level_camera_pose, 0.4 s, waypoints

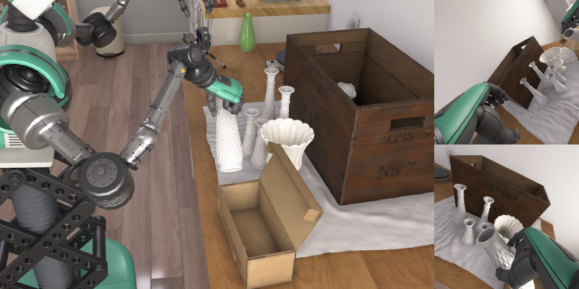R 19 601 1060, -5 97 24, 99 1 15, 25, tips 15 19 124, 15 74 125, 6 45 63, -10 43 56, -22 42 51. L -64 477 1497, 29 96 -2, -89 27 37, 63, tips 15 -8 124, 21 -85 126, 4 -86 125, -12 -86 122, -28 -88 109. Camera 858, 0 55 83, 100 0 0
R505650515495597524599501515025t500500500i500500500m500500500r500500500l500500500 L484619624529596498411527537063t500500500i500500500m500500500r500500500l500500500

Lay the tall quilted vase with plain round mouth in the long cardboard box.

R509652496496600494598505521010t504542484i508454479r500499500 Lt499501500i500499500l501500500
